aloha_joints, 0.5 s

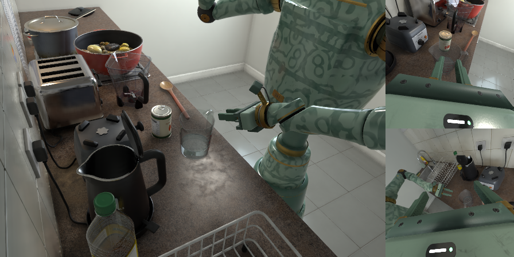R joints 52 45 5 136 -117 110 -5, 344 -186 1442, 47 77 -43, 75 -61 -27, 110. L joints 87 53 -123 129 -17 -20 -85, 375 59 1123, 39 -81 -44, -91 -41 -6, 27. Torso joints 505. Camera 740 645 1588, -32 -72 -61, -93 36 6
[1.517, 0.921, -2.149, 2.244, -0.299, -0.342, -1.492, 0.25, 0.912, 0.791, 0.080, 2.368, -2.040, 1.927, -0.095, 1.00, 0.505]

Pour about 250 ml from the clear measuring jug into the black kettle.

[1.454, 0.440, -2.127, 2.307, 0.300, -1.133, -1.311, 0.25, 0.914, 0.791, 0.079, 2.369, -2.040, 1.926, -0.093, 1.00, 0.505]
